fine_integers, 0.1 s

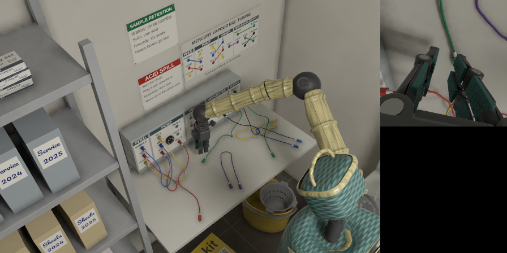R 834 -159 72, 2 6 -100, -95 32 0, 26. Base. Camera -166 687 1539, 56 -44 -71, -67 -74 -7
83449,-15942,7213,-17994,25161,555,2646,0,0,0

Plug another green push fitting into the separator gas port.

82948,-16337,6787,-20027,23607,622,2647,6,0,3
